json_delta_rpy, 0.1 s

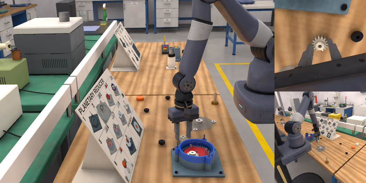R 400 111 25, 0 0 -100, 94 34 0, 38. Base. Camera 526 1256 655, 4 -93 -36, -100 -3 -3

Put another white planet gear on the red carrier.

{"arm": {"position": {"x": -0.4, "y": -0.1, "z": 0.0}, "grip": 0.09}}
